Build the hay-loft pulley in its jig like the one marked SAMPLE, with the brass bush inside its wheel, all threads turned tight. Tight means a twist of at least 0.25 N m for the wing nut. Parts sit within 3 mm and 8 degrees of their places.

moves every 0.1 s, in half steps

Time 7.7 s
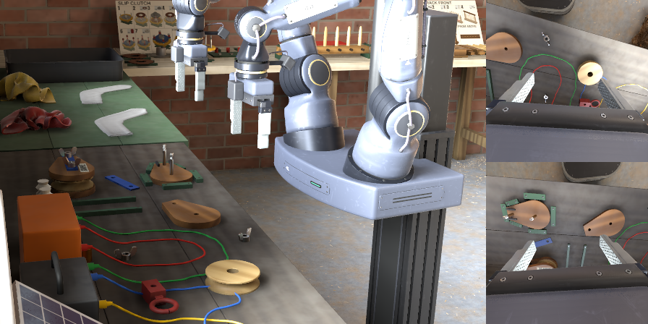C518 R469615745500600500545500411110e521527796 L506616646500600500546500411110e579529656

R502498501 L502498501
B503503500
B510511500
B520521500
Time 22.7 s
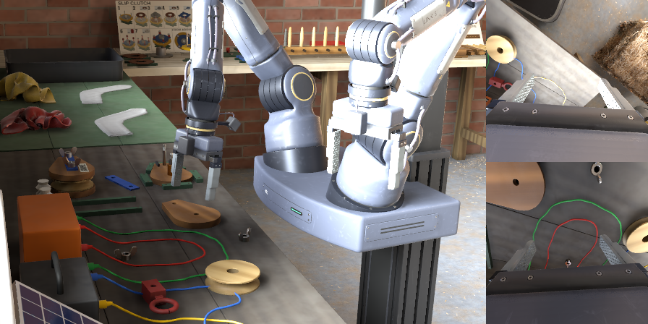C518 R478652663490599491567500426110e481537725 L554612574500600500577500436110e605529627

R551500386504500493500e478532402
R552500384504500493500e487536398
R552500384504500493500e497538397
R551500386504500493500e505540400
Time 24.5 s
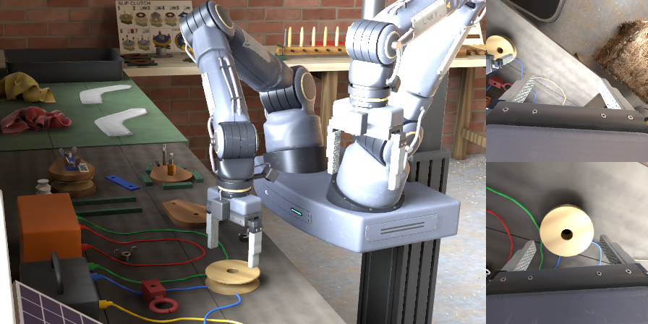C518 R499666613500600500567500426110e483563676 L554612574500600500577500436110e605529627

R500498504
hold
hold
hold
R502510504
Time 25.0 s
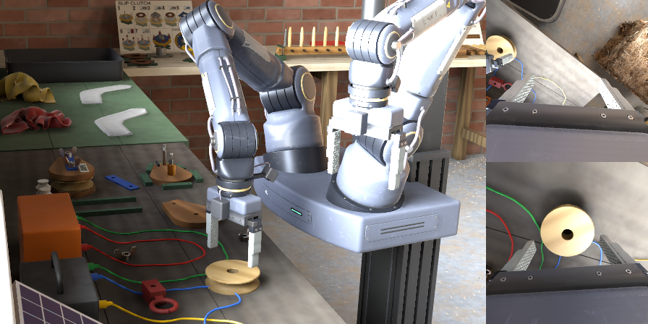C518 R499666613500600500567500426110e482563676 L554612574500600500577500436110e605529627

R503522502
R503528502
R502530501
R501530503
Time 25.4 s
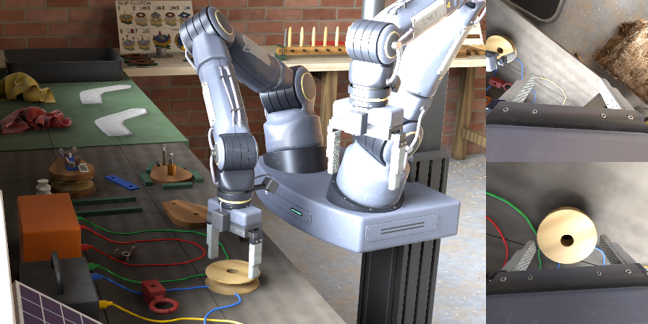C518 R500672613500600500567500426110e483566673 L554612574500600500577500436110e605529627

R501526503e494518491
R502526504
R501526503
R502522501
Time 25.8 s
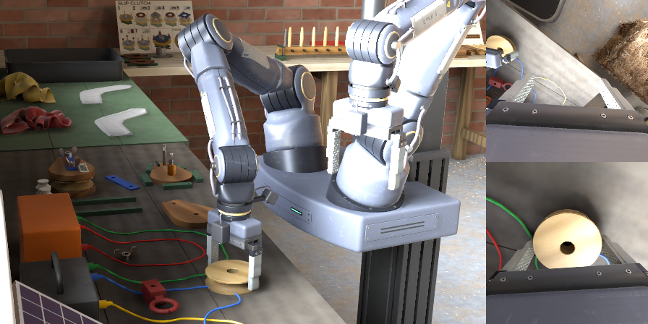C518 R500678613500600500567500426110e482569671 L554612574500600500577500436110e605528627

R502516501
R501508503
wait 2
R501498503500500500460
R501498503500500500460
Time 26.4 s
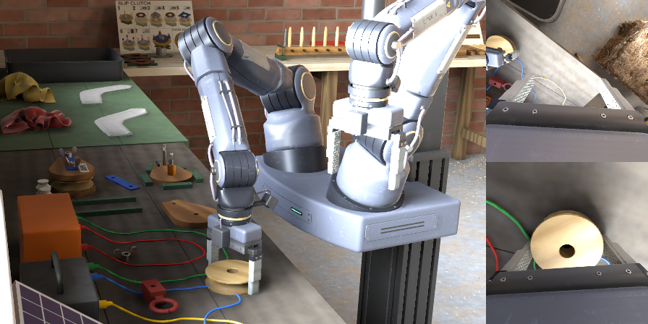C518 R500680613500600500567500426110e482571670 L554612574500600500577500436110e605528627

R501498503500500500460
hold
R501500503500500500490
R501500503500500500490
R501496503500500500490
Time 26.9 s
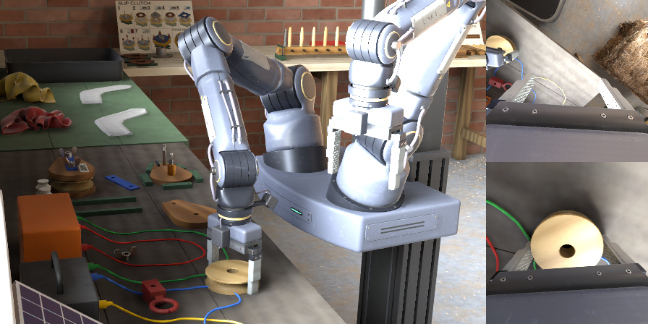C518 R500680613500600500567500426107e482571671 L554612574500600500577500436110e605528627

R501484503 L501498503
R500464500
R502432501
R499404506
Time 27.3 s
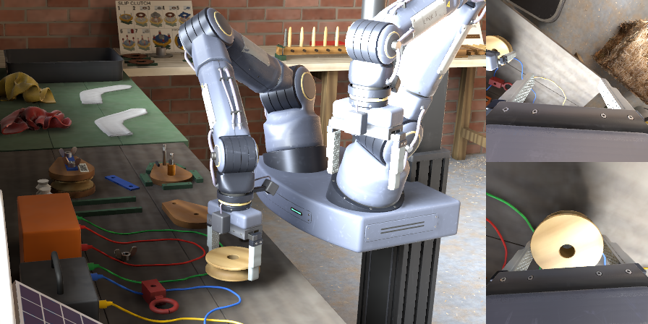C518 R500670613500600500567500426107e482566673 L554612574500600501577500436110e605528627

R492392525e493440557
R480400551e486438573
R469436582e479444584
R459466606e475450595
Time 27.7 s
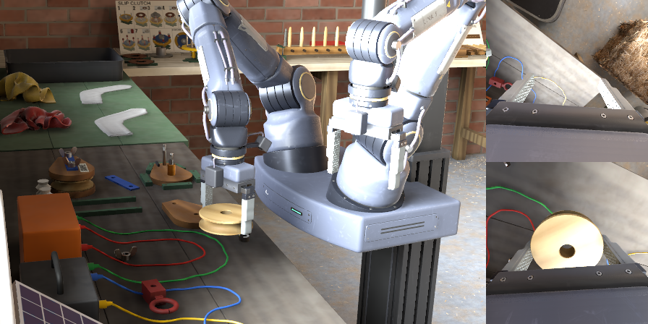C518 R495652626500600500567500426107e480553688 L554612574500600501577500436110e605529627

R451488622e475458602
R448496628e480464605
R450500624e487470602
R449500626e495472605
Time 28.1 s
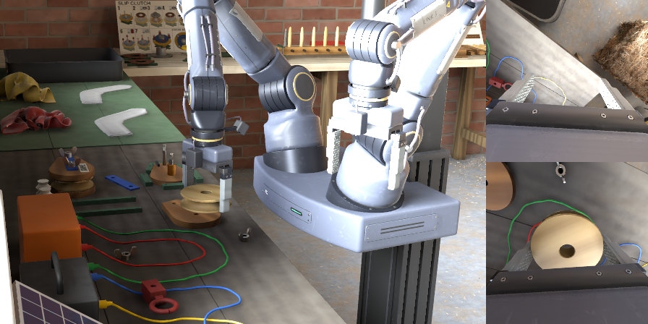C518 R483652653500600500567500426107e475545710 L554612574500600501577500436110e605529627

R449498626e505474604
R450498624e515476603
R450498624e523480601
R453498623e530482593
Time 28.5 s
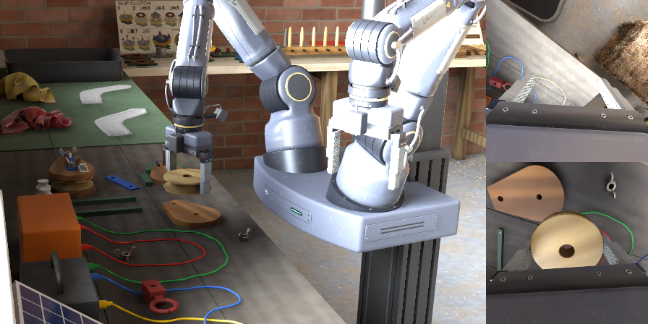C518 R472652679500600500567500426107e478540733 L554612574500600501577500436110e605529627

R452498625
R453500623
R459500625
R465498631
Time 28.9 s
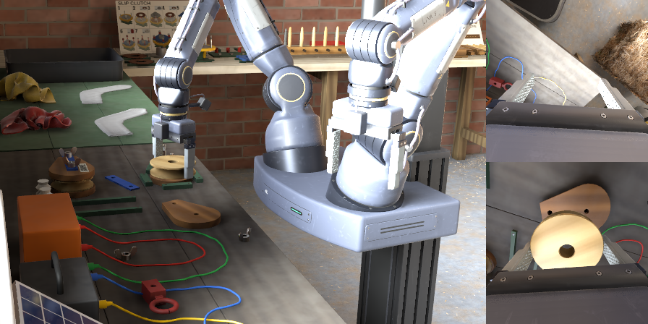C518 R462652706500600500567499426107e487536751 L554612574500600501577500436110e605528627

R479498630
R487498633
R495500635
R501502629
